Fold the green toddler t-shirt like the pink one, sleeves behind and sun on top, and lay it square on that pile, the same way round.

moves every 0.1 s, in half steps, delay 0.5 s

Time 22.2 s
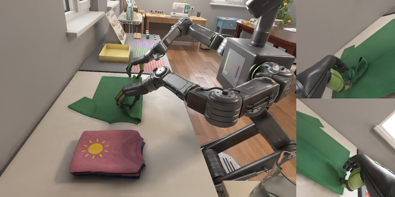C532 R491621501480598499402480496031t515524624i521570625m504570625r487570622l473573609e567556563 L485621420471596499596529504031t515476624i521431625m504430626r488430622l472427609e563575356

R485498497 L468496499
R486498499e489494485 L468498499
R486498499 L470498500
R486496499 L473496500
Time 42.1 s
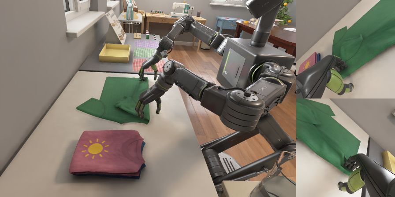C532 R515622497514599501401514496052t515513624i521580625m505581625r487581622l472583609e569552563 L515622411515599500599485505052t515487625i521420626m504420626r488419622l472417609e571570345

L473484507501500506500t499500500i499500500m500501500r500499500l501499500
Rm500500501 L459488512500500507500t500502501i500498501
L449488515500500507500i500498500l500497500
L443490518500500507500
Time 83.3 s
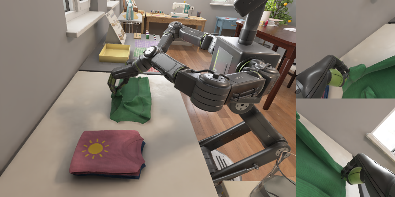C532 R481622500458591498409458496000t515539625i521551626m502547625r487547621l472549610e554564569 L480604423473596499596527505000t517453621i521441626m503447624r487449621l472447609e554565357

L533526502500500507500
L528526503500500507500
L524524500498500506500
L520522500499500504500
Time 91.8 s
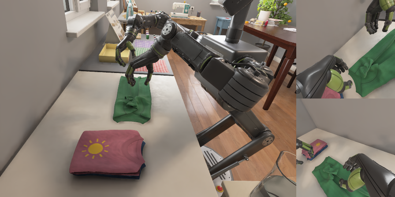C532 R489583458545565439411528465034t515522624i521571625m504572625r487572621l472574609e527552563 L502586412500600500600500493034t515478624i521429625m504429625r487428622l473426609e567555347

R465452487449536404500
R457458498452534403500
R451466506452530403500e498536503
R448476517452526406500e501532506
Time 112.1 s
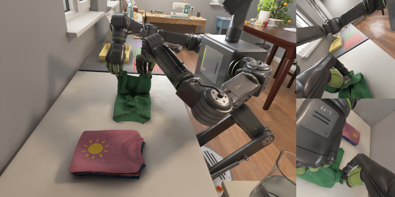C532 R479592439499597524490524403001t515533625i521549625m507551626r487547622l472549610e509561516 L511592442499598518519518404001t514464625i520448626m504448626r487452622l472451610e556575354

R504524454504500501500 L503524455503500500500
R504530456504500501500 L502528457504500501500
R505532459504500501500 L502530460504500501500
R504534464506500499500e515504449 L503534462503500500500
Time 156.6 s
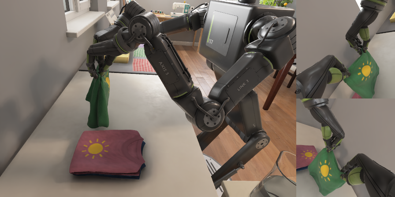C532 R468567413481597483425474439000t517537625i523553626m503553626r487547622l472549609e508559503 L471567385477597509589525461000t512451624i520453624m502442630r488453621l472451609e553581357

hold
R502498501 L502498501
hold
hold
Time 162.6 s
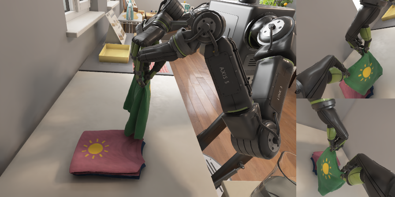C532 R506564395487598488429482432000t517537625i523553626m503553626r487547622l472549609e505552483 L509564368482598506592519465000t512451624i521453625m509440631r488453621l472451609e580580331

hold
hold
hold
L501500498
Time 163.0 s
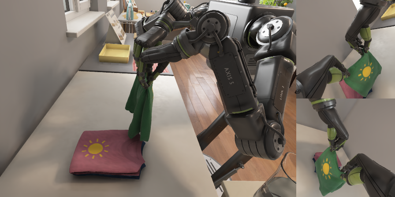C532 R507564394487598488429482432000t517537625i523553626m503553626r487547622l472549609e505550483 L510564367483598506592518465000t512451624i521453625m509440631r488453621l472451609e580580331

hold
hold
hold
hold
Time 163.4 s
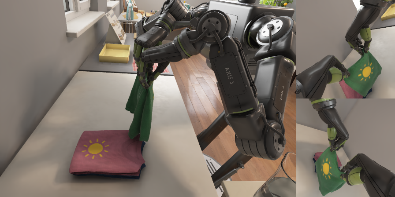C532 R508564394487598488429482432000t517537625i523553626m503553626r487547622l472549609e505550483 L510564367483598506592518465000t512451624i521453625m509440631r488453621l472451609e580580331

hold
hold
hold
hold
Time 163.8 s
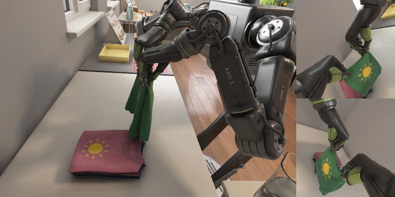C532 R508564394487598488429482432000t517537625i523553626m503553626r487547622l472549609e505550483 L510564367483598506592518465000t512451624i521453625m509440631r488453621l472451609e580580331

hold
B497496500
B489486500
B479473500
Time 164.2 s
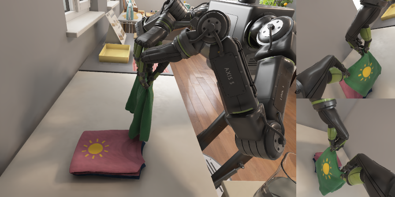C532 R508564394487598488429482432000t517537625i523553626m503553626r487547622l472549609e505550483 L510564367483598506592518465000t512451624i521453625m509440631r488453621l472451609e580580331

R509494509 L509494509499500502500
hold
hold
hold
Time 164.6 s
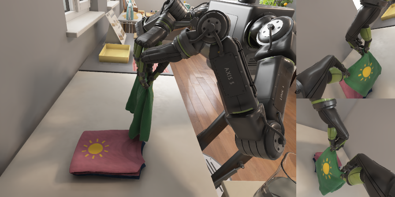C532 R508564395487598488429483432000t517537625i523553626m503553626r487547622l472549609e506550485 L510564367483598506592518465000t512451624i521453625m509440631r488453621l472451609e581580333

hold
hold
hold
hold
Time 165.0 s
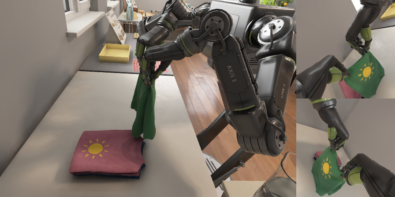C532 R509564396487598488429482432000t517537625i523553626m503553626r487547622l472549609e506550485 L511564368482598506592519466000t512451624i521453625m509440631r488453621l472451609e581580333

hold
hold
hold
hold
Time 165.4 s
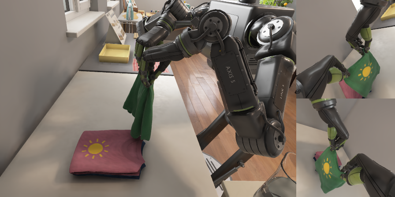C532 R509564396487598488429482432000t517537625i523553626m503553626r487547622l472549609e506550486 L511564368482598506592519465000t512451624i521453625m509440631r488453621l472451609e581580333

hold
hold
hold
hold
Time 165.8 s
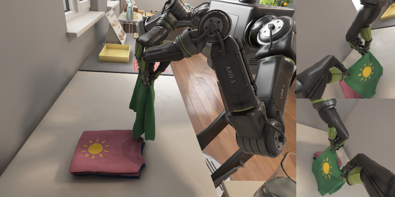C532 R509564396487598488429482432000t517537625i523553626m503553626r487547622l472549609e506550486 L511564368482598506592519465000t512451624i521453625m509440631r488453621l472451609e581580333

hold
hold
hold
hold
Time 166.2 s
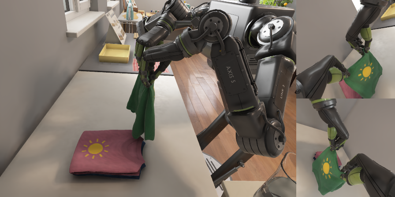C532 R509564396487598488429482432000t517537625i523553626m503553626r487547622l472549609e506550486 L511564368482598506592519465000t512451624i521453625m509440631r488453621l472451609e581580333

hold
hold
hold
hold
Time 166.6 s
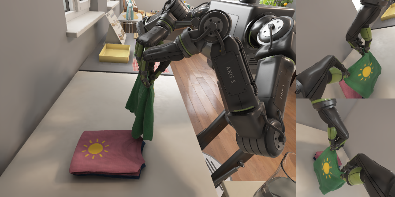C532 R509564396487598488429482432000t517537625i523553626m503553626r487547622l472549609e506550486 L511564368482598506592519465000t512451624i521453625m509440631r488453621l472451609e581580333

hold
hold
hold
hold
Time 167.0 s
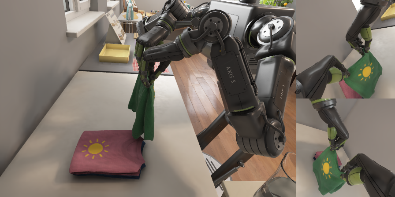C532 R509564396487598488429482432000t517537625i523553626m503553626r487547622l472549609e506550486 L511564368482598506592519465000t512451624i521453625m509440631r488453621l472451609e581580333

hold
R499496504 L499496504
R495494506 L495492506
R490492510 L491490509
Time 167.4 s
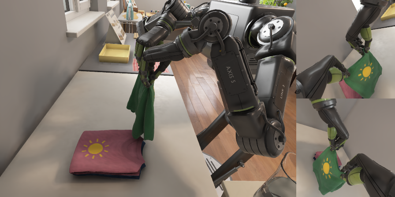C532 R509564396487598488429482432000t517537625i523553626m503553626r487547622l472549609e506550486 L511564368482598506592519465000t512451624i521453625m509440631r488453621l472451609e581580333

R488490513 L489490512
R485492514 L484492515
R481492516 L482492519
R479492519 L479492519
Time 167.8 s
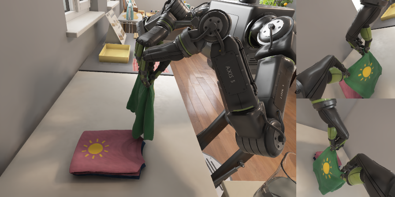C532 R508564396487598488429482432000t517537625i523553626m503553626r487547622l472549609e506550486 L511563368482598506592519465000t512451624i521453625m509440631r488453621l472451609e580580334

R480494518 L480492518
R489496512 L489496512
hold
L502498501
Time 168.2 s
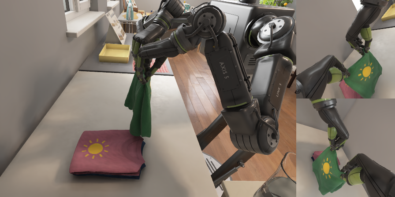C532 R505562399487598488429482432000t517537625i523553626m503553626r487547622l472549609e506550489 L507562371482598506592518465000t512451624i521453625m509440631r488453621l472451609e576578335

hold
hold
hold
R499498504
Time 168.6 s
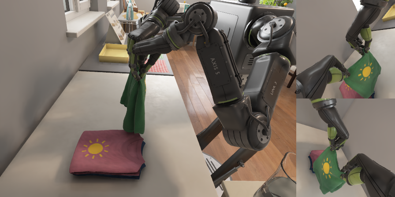C532 R501562401487598488429482432000t517537625i523553626m503553626r487547622l472549609e505550492 L504562373482598506592518465000t512451624i521453625m509440631r488453621l472451609e573578336

R494498505 L495498506
R487498508 L487498508
R480498510 L480498510
R476498512 L476498512
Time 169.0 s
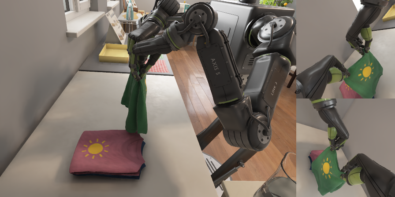C532 R502562401487598488429482432000t517537625i523553626m503553626r487547622l472549609e505550492 L504561373482598506592519466000t512451624i521453625m509440631r488453621l472451609e573578336

R472498514 L472498514
R468500517 L469498515
R465500517 L465498517
R463500517 L463498517
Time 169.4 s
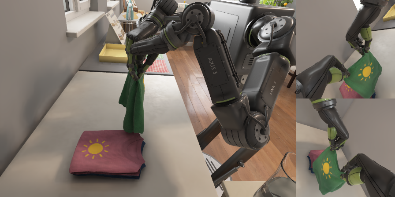C532 R499562402487598488429482432000t517537625i523553626m503553626r487547622l472549609e505550493 L501562374482598506592518465000t512451624i521453625m509440631r488453621l472451609e571577337

R463498517 L463498517
R463498517 L464498519
R465498517 L465498517
R468498517 L468498514
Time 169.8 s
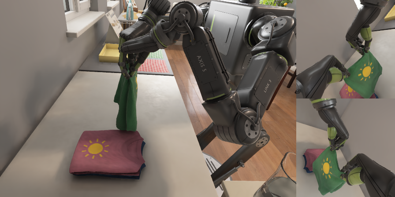C532 R492562404487598488429482432000t517537625i523553626m503553626r487547622l472549609e505550497 L494562376483598506592518466000t512451624i521453625m509440631r488453621l472451609e566576340

R472498514 L472498512
R475498511 L475498514
R480498510 L479496512
R484498508 L484496508
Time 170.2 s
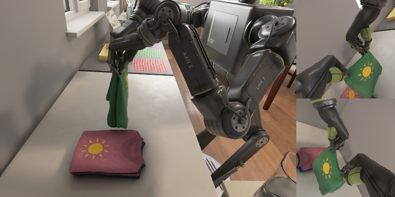C532 R483562408487598488429482432000t517537625i523553626m503553626r487547622l472549609e506550501 L486562380483598506592518465000t512451624i521453625m509440631r488453621l472451609e560574343

R493498507
L500498503
hold
hold
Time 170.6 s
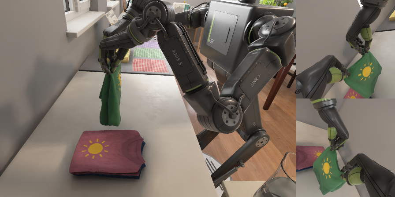C532 R477562410487598488429482432000t517537625i523553626m503553626r487547622l472549609e506550503 L480562382483598506592518466000t512451624i521453625m509440631r488453621l472451609e556573346

R502498501
hold
Le502490487
Le511470461
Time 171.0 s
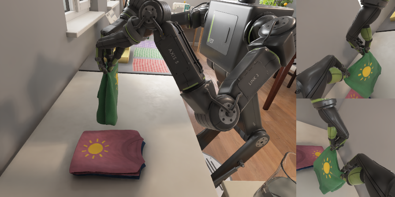C532 R476562411487598488429482432000t517537625i523553626m503553626r487547622l472549609e506550504 L479562383482598506592518466000t512451624i521453625m509440631r488453621l472451609e556573346

Le517452446
Le518444444
Le518442449
Le517442456
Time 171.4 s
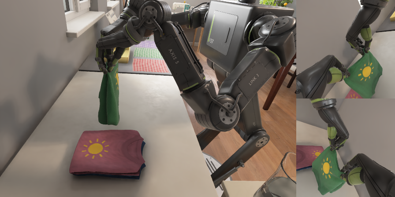C532 R476563411487598488429482432000t517537625i523553626m503553626r487547622l472549609e506550504 L479562383482598506592518465000t512451624i521453625m509440631r488453621l472451609e556572345

Le515440462
Le515440466
Le514440471
Le512442477
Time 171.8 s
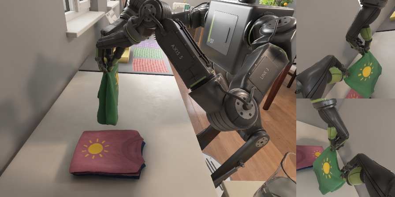C532 R476563410487598488429482432000t517537625i523553626m503553626r487547622l472549609e506550504 L479562382482598505592518466000t512451624i521453625m509440631r488453621l472451609e560561334

Le512440479
Le508440486
Le508442489
L502498501e506442492
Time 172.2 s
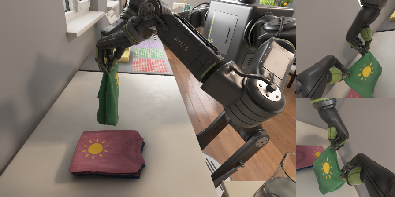C532 R476563410487598488429482432000t517537625i523553626m503553626r487547622l472549609e506550504 L479562382482598506592519466000t512451624i521453625m509440631r488453621l472451609e564548326

Le508440496
Le507446497
Le503446502
Le502458504
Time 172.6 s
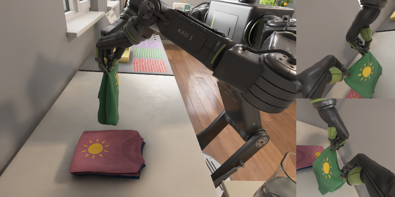C532 R476562410487598488429482432000t517537625i523553626m503553626r487547622l472549609e506550504 L479562382482598506592519466000t512451624i521453625m509440631r488453621l472451609e566535322

hold
hold
hold
hold
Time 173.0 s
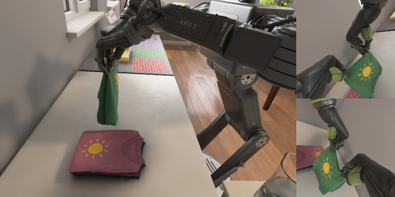C532 R476562410487598488429482432000t517537625i523553626m503553626r487547622l472549609e506550504 L479562382482598506592519466000t512451624i521453625m509440631r488453621l472451609e568523322

hold
L503498502
hold
hold
hold
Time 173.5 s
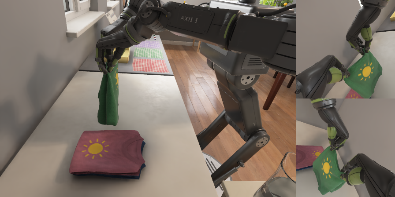C532 R476562410487598488429482432000t517537625i523553626m503553626r487547622l472549609e506550504 L479562382482598506592519466000t512451624i521453625m509440631r488453621l472451609e568520322

hold
R509498494 L508498496
R517498487e498494489 L515498489
R523496482 L523498482
R525496479 L525498479
R528498476 L528498476498502499500
R529496474 L529498474
R533496472499502502500 L531498471
R533496472 L533498472
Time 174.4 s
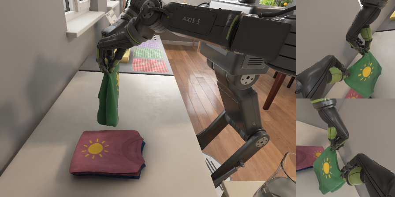C532 R478562408487598488429482432000t517537625i523553626m503553626r487547622l472549609e505549502 L481562381482598506592519466000t512451624i521453625m509440631r488453621l472451609e571521320

R534496470 L534498470
R534496470 L533498472501502498500
R533496472 L532498473
R529498474 L530498475
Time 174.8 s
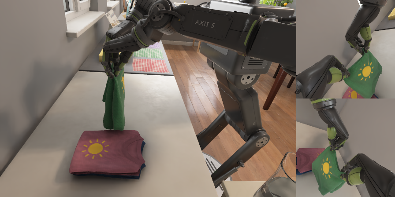C532 R484562403487598488429482432000t517537625i523553626m503553626r487547622l472549609e505549496 L486562375482598506592518465000t512451624i521453625m509440631r488453621l472451609e579522316

R526498477 L528498476
R525496479 L525496479
R522496484 L522496484
R518496486 L519498487
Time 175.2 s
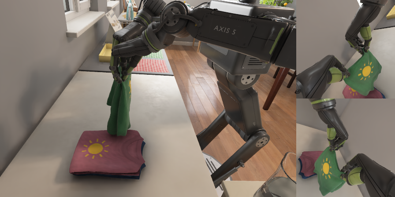C532 R491562396486598488428481433000t517537625i523553626m503553626r487547622l472549609e506549489 L493562368483598506592518464000t512451624i521453625m509440631r488453621l472451609e587524313

R510498493 L512498494
R506498499
R502498504
hold
